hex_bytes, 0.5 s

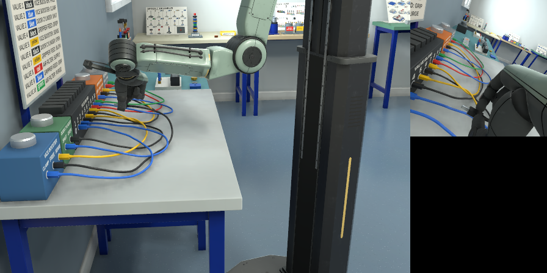R -252 383 1306, -19 95 23, 20 -20 96, 0, tips 22 41 129, 25 67 131, 8 54 76, -14 51 68. Base. Camera 1357, 0 35 94, 100 1 0

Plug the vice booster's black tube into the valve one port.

A87646B7882A8924A6FFB80080D8008087F3801800800800800800800800800800
